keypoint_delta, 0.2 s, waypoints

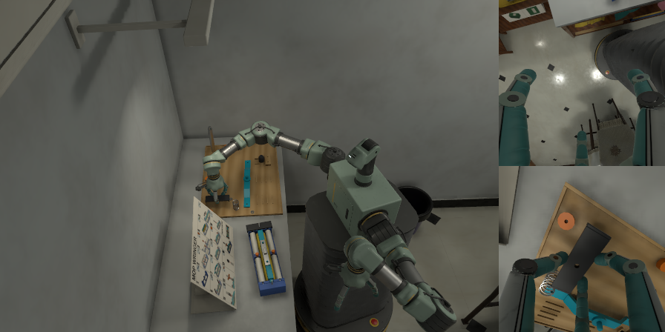R -251 1552 1336, 0 100 0, -1 0 100, 44, tips 0 -32 146, 24 15 145, -24 15 145. L 273 1295 674, 0 100 0, -30 0 95, 142, tips 0 82 147, 71 -41 147, -71 -41 147. Base. Camera 1624, -4 71 71, 100 6 0

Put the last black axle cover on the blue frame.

R503491498499501515499501485t500509497i495494498m506494498 L500500500 B500500500
